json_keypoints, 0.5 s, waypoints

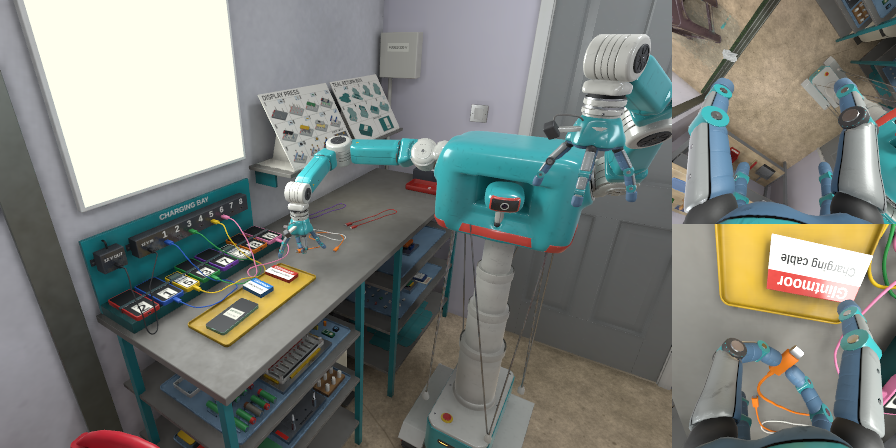R 400 -556 63, 0 1 -100, -56 -83 -1, 11, tips 0 -13 111, 76 0 122, 0 12 111, -81 0 120. L 541 219 487, 0 -1 -100, 0 -100 1, 126, tips 0 73 123, 73 0 123, 0 -73 123, -73 0 123. Base. Camera 1350 247 741, -74 -52 -42, -56 83 -2
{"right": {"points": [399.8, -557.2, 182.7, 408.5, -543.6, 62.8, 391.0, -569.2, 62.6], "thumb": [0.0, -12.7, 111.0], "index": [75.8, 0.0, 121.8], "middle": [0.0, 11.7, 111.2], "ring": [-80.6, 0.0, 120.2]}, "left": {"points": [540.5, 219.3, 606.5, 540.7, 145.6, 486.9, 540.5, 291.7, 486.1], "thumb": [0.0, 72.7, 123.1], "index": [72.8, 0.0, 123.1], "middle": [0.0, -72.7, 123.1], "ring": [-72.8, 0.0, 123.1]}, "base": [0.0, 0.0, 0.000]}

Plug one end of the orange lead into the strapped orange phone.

{"right": {"points": [363.6, -564.2, 251.4, 403.0, -598.9, 143.0, 387.2, -611.2, 143.0], "thumb": [0.0, -5.9, 106.1], "index": [76.1, 0.0, 121.7], "middle": [0.0, 2.3, 104.8], "ring": [-84.4, 0.0, 116.9]}, "left": {"points": [537.4, 219.4, 607.9, 537.9, 145.7, 488.3, 537.7, 291.7, 487.5], "middle": [0.0, -72.8, 123.1]}, "base": [-0.3, 0.0, 0.000]}
